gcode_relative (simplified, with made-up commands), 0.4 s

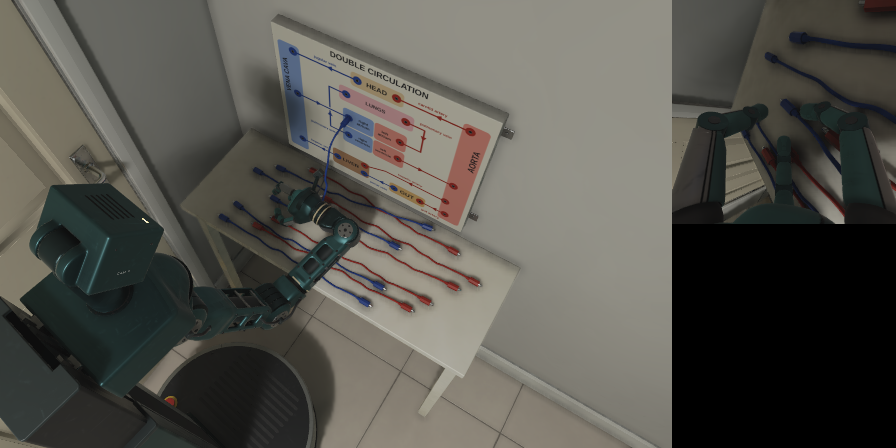R 513 176 42, 0 82 -57, 0 -57 -82, 45, tips 0 -30 152, 27 15 152, -27 16 153. Base. Camera 30 -455 1262, 37 33 -87, 64 -76 -2

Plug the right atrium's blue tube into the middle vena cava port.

G91 G1 X2.7 Y8.6 Z-8.4 A0.0 B0.0 C3.1 S36.2
M100 (thumb) 0.0 5.1 0.0
M100 (index) -3.6 -2.0 0.1
M100 (middle) 5.0 -2.6 0.0
